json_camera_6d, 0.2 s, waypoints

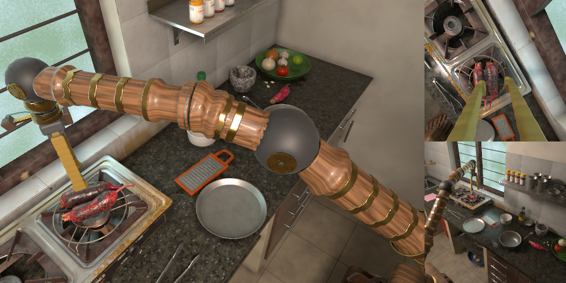R -390 93 910, 0 71 71, -47 -62 62, 61. Camera 947, 0 -71 -71
{"arm": {"position": [-0.390, 0.093, 0.910], "rotation": [-0.880, 0.337, -0.334, -0.474, -0.621, 0.624], "gripper": 0.061}}

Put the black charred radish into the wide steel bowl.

{"arm": {"position": [-0.390, 0.101, 0.918], "rotation": [-0.882, 0.334, -0.331, -0.471, -0.622, 0.626], "gripper": 0.061}}
